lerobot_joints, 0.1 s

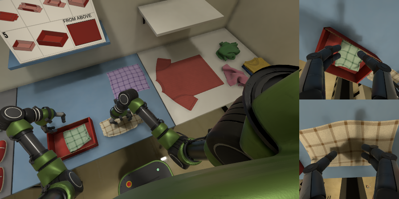R joints -21 3 100 37 -87 113, 456 -9 36, 0 0 -100, 1 -100 0, 59, tips 0 -39 146, 12 38 146, -12 37 147. L joints 20 13 99 41 -103 109, 541 312 108, 0 0 -100, 44 -90 0, 40, tips 0 29 146, 12 -27 147, -12 -28 147. Torso joints 653. Base. Camera 95 -26 842, 46 -21 -86, -41 -91 0
{"right_j1.pos": -20.6, "right_j2.pos": 3.0, "right_j3.pos": 99.7, "right_j4.pos": 37.2, "right_j5.pos": -87.3, "right_j6.pos": 113.4, "right_grip.pos": 47, "right_thumb_x.pos": 0.0, "right_thumb_y.pos": -38.7, "right_thumb_z.pos": 145.7, "right_index_x.pos": 11.5, "right_index_y.pos": 37.6, "right_index_z.pos": 146.5, "right_middle_x.pos": -11.5, "right_middle_y.pos": 37.4, "right_middle_z.pos": 146.6, "left_j1.pos": 19.9, "left_j2.pos": 13.3, "left_j3.pos": 98.8, "left_j4.pos": 41.1, "left_j5.pos": -102.9, "left_j6.pos": 109.0, "left_grip.pos": 32, "left_thumb_x.pos": 0.0, "left_thumb_y.pos": 29.1, "left_thumb_z.pos": 145.7, "left_index_x.pos": 11.5, "left_index_y.pos": -27.5, "left_index_z.pos": 146.7, "left_middle_x.pos": -11.5, "left_middle_y.pos": -28.1, "left_middle_z.pos": 146.7, "t1.pos": 652.9, "forward.pos": 0.0, "left.pos": 0.0, "turn_left.pos": 0.0}

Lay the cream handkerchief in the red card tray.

{"right_j1.pos": -20.8, "right_j2.pos": 3.6, "right_j3.pos": 98.3, "right_j4.pos": 37.7, "right_j5.pos": -87.5, "right_j6.pos": 111.9, "right_grip.pos": 47, "right_thumb_x.pos": 0.0, "right_thumb_y.pos": -38.9, "right_thumb_z.pos": 145.7, "right_index_x.pos": 11.5, "right_index_y.pos": 38.2, "right_index_z.pos": 146.5, "right_middle_x.pos": -11.5, "right_middle_y.pos": 37.8, "right_middle_z.pos": 146.6, "left_j1.pos": 20.4, "left_j2.pos": 14.2, "left_j3.pos": 97.6, "left_j4.pos": 41.3, "left_j5.pos": -103.4, "left_j6.pos": 107.9, "left_grip.pos": 32, "left_thumb_x.pos": 0.0, "left_thumb_y.pos": 29.9, "left_thumb_z.pos": 145.5, "left_index_x.pos": 11.5, "left_index_y.pos": -28.1, "left_index_z.pos": 146.4, "left_middle_x.pos": -11.5, "left_middle_y.pos": -28.3, "left_middle_z.pos": 146.1, "t1.pos": 652.9, "forward.pos": 0.0, "left.pos": 0.0, "turn_left.pos": 0.0}
